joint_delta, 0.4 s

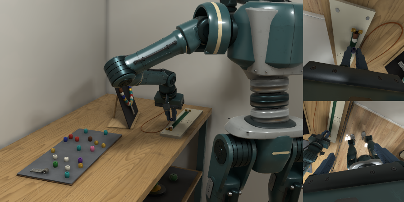R joints 97 4 -73 110 103 -104 108, 284 49 361, 0 0 -100, 0 -100 0, 110. L joints -5 67 -33 130 39 -54 19, 325 241 57, 35 -25 -90, 57 82 -1, 15. Torso joints 495. Base. Camera -1216 732 601, 93 -24 -28, -24 -97 4

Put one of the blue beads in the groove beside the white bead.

L501488496493490504497497 B500500500
